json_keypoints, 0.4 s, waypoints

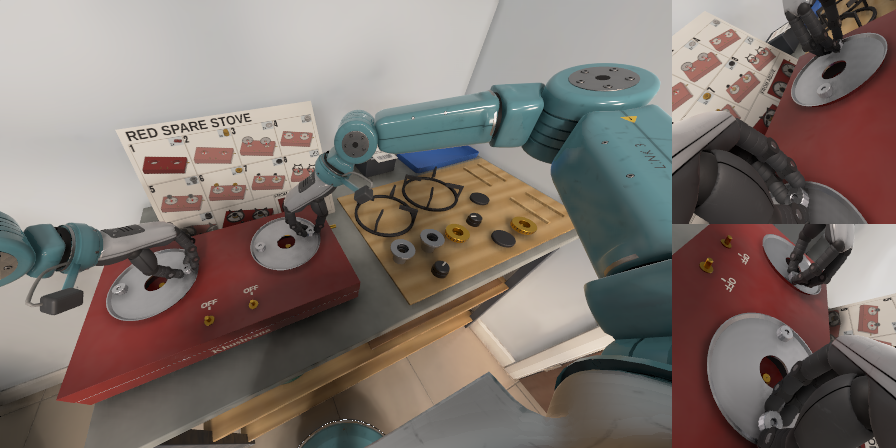R 511 -109 916, 1 -8 -100, 33 94 -7, 12, tips 15 33 124, 24 60 125, 7 59 125. L 511 143 915, 2 -12 -99, -66 75 -10, 10, tips 14 -33 124, 25 -59 126, 6 -58 125. Base. Head -23 46. Camera 178 -31 1277, 64 -27 -72, -39 -92 0
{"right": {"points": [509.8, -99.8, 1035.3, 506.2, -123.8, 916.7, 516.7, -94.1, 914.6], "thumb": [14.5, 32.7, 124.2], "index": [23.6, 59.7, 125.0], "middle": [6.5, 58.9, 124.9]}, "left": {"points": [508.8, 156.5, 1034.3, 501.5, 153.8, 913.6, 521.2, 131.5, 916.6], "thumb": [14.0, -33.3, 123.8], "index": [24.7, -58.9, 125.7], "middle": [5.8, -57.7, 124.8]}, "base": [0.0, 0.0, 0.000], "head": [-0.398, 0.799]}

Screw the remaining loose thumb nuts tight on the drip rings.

{"right": {"points": [507.8, -99.7, 1034.4, 502.7, -115.1, 915.1, 518.8, -103.3, 914.5], "thumb": [16.9, 47.1, 119.6], "index": [22.1, 52.8, 122.7], "middle": [6.1, 53.0, 122.3]}, "left": {"points": [511.1, 157.2, 1033.1, 510.4, 152.5, 912.8, 513.5, 132.9, 915.2], "thumb": [14.6, -45.4, 120.2], "index": [23.0, -51.0, 123.0], "middle": [5.9, -53.6, 123.2]}, "base": [0.0, -0.1, 0.000], "head": [-0.396, 0.800]}
